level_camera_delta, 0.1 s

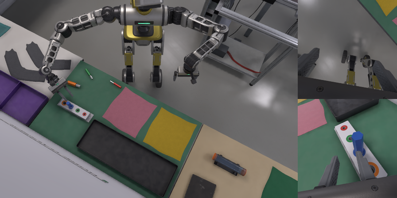R -456 1303 517, 56 60 -57, -71 0 -71, 35. L 264 1187 602, 0 100 0, -100 0 -2, 110. Base. Camera 1382, 4 93 37, 100 -4 0

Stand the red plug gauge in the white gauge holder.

R540495530513497513500 L500500500 B500500500
